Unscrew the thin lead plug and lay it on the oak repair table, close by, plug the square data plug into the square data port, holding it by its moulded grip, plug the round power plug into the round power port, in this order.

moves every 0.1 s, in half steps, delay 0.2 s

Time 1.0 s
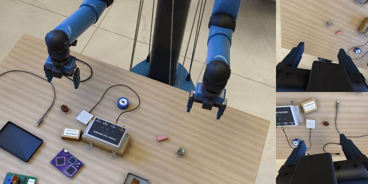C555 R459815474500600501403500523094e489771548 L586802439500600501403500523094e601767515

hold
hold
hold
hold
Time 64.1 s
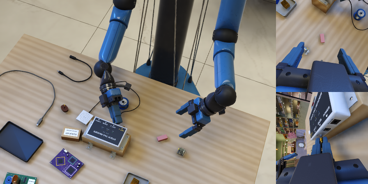C555 R506857463529535411453586519008e510809587 L565842454442582497495501600094e611803534

R499502502504500509500
R499502502509500521500
R499504502514500533500
R499504502518500542500
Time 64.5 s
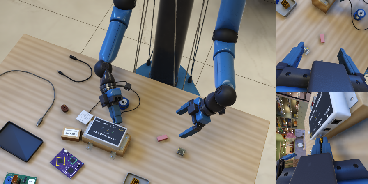C555 R506857463526540412447582522008e510809587 L565842454442582497495501600094e611803534

R499504502519500545500
R498504503519498547500
R498504503520498550500
R498504503521498553500
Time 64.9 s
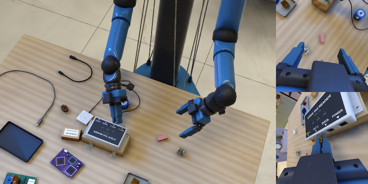C555 R505858463509559420423555532008e510809588 L565842454442582497495501600094e611803534

R498504503524498559500
R495504504527498563500
R495502504527498563500
R495502504527498563500
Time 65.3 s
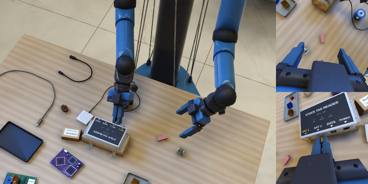C555 R504858463479570432408510539008e511809583 L565842453443582497495501600094e611803534

R497502505527498563500
R497500505527498563500
R497500505529498564500
R496498507530498562500
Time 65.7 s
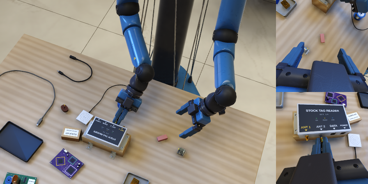C555 R503858464445564446416459536008e515807572 L565842453443582497495501600094e611803534

R498498508530498562500
R499498506525498555500
R501498507518500537500
R502498505513500521500
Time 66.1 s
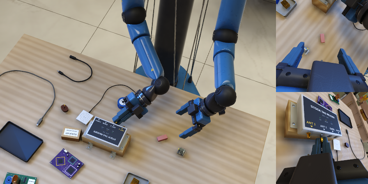C555 R502857464420541456446419523008e521804560 L565842453443582497495501600094e611803534

R502500505507500508500
hold
hold
R502500505503500499507
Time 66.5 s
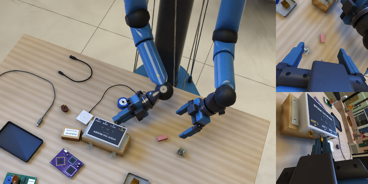C555 R502857464416535458454413519008e523802556 L565842453443582497495501600094e611803534

hold
hold
hold
hold
hold
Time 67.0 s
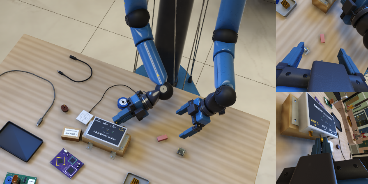C555 R502857465416535458454413519015e523802557 L565842453443582497495501600094e611803534

R500502500496500491500
R501504498489500471500
R501506498479500447500
R502506497470500426500
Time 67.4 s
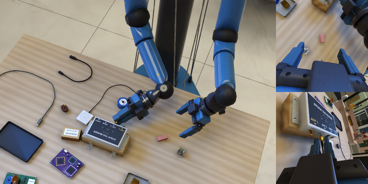C555 R502857465419539457449417521015e521804560 L565842454442582497495501600094e611803534

R504504497463500413500
R508504498463500406500
R509502496461498405500
R507498495463500418500
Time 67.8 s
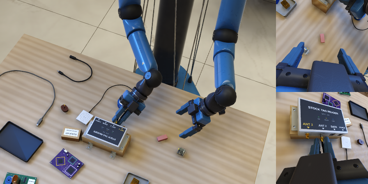C555 R503859464450567444413465536015e513808576 L565842454442582497495501600094e611803534

R506496497472500432500
R506498497475498438500
R504498497476500443500
R503498499478500449500
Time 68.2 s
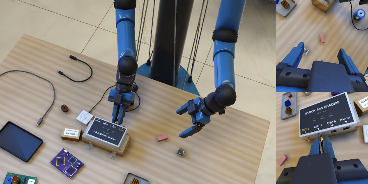C555 R505858463493568427412530536015e510809587 L565842454442582497495501600094e611803534

R505498498481500453500
R505498498482500454500
R503496499481500455500
R503496499480500457500
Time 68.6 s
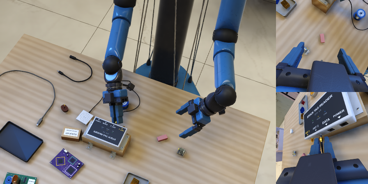C555 R505858463516553417430566529015e511809588 L565842454442582497495501600094e611803534

R503496499484500463491
R501494498491500479500
hold
hold
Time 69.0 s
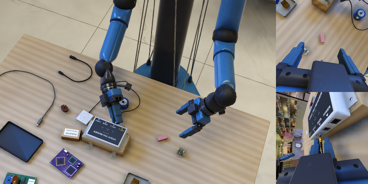C555 R506857463528535411453586519015e510809587 L565842454443582497495501600094e611803534

hold
hold
R502502501503500504500
R502502501507500516500
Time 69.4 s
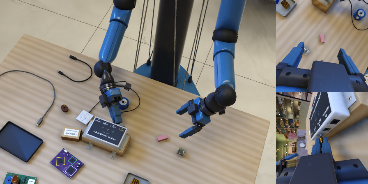C555 R506857463529535411454587519008e510809587 L565842454443582497495501600094e611803534

R501504503511498529500
R501504503515498538500
R499504502518500542500
R499504502520500546500
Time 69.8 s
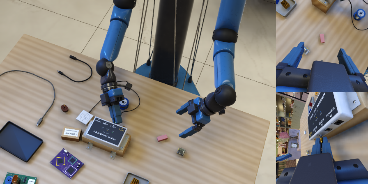C555 R505858463521547414438574525008e510809588 L565842454443582497495501600094e611803534

R499504502520498550500
R498504503519498552500
R498504503522498556500
R496504503526498560500
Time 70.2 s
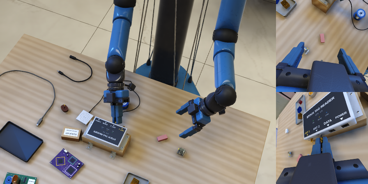C555 R505858463500564423416541535008e510809587 L565842454442582497495501600094e611803534

R496504503527500563500
R495502502526500565500
R495502502528500566500
R495498502528500566500
